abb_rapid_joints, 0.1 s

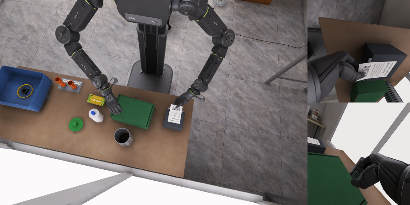R joints 48 42 -82 92 10 -12 63, 544 -60 909, 23 40 -89, 76 50 42, 26, tips 13 20 104, 17 58 105, 3 59 105, -10 59 102, -23 61 92. L joints -8 53 -25 93 91 -29 127, 440 276 837, 73 -67 -12, 16 -1 99, 0, tips 13 -32 105, 18 -43 105, 4 -43 106, -11 -40 102, -23 -41 92. Torso joints 837. Base. Camera 815 193 1935, -32 -6 -94, -20 98 1
T_ROB_R: MoveAbsJ [47.8,41.7,-82.3,91.9,10.5,-11.6,62.8], vmax, fine, tool0;
T_ROB_R: g_MoveTo 25.8;
T_ROB_R: Set_thumb [12.7,20.2,104.4];
T_ROB_R: Set_index [17.4,58.4,105.4];
T_ROB_R: Set_middle [3.2,58.9,105.0];
T_ROB_R: Set_ring [-10.3,59.1,101.8];
T_ROB_R: Set_little [-23.1,61.3,91.9];
T_ROB_L: MoveAbsJ [-8.1,52.6,-24.8,92.9,90.7,-29.4,127.1], vmax, fine, tool0;
T_ROB_L: g_MoveTo 0.0;
T_ROB_L: Set_thumb [12.9,-31.6,104.5];
T_ROB_L: Set_index [17.7,-43.0,104.9];
T_ROB_L: Set_middle [3.6,-42.5,105.7];
T_ROB_L: Set_ring [-10.8,-40.0,102.2];
T_ROB_L: Set_little [-22.9,-41.4,92.0];
Set_torso [836.9];
Set_base [0.0,0.0,0.0];

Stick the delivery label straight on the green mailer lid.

T_ROB_R: MoveAbsJ [47.7,41.8,-82.2,92.0,10.4,-11.7,62.8], vmax, fine, tool0;
T_ROB_R: Set_thumb [12.8,20.0,104.5];
T_ROB_R: Set_index [18.2,58.5,105.5];
T_ROB_R: Set_middle [3.2,59.1,105.1];
T_ROB_R: Set_ring [-10.2,58.8,101.9];
T_ROB_R: Set_little [-23.0,60.8,91.9];
T_ROB_L: MoveAbsJ [-10.8,55.0,-23.9,96.5,90.0,-27.9,129.5], vmax, fine, tool0;
T_ROB_L: Set_thumb [12.9,-38.6,102.5];
T_ROB_L: Set_index [16.9,-42.8,104.3];
T_ROB_L: Set_middle [3.6,-38.5,104.7];
T_ROB_L: Set_ring [-10.7,-38.8,102.0];
T_ROB_L: Set_little [-22.6,-40.0,91.8];
